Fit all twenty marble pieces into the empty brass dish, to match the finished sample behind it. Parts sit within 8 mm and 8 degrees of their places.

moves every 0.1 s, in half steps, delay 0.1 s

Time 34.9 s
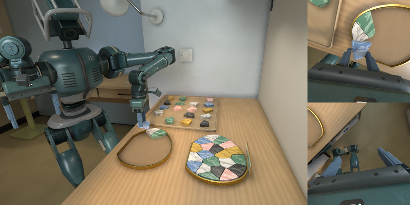C520 R402552378500600500429500430110e330515363 L476593436500600500496500400043e514525500

L491514476500442500500e493508469
L493518483498458499500
L495518490498474499500
L497514495500486500500
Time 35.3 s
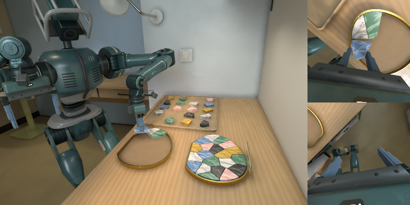C520 R402552378500600500429500430110e330515363 L474597432500600500530500405043e513527496

hold
hold
hold
L500504500
L499508502499500502500
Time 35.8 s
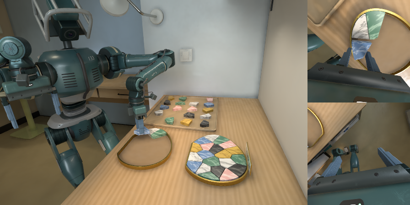C520 R402552378500600500429500430110e330515363 L474598432500600500532500405043e513528495

L499512502
L501512502
L503516503500502500500
L502518507
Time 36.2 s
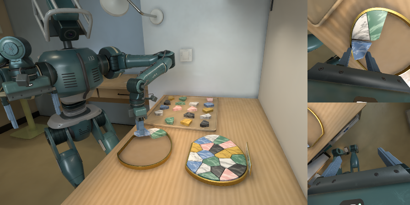C520 R402552378500600500429500430110e330515363 L474600433499600500532500405043e513529496

L502514507
L501506502500500500510
L500502500500500500506
L500500500
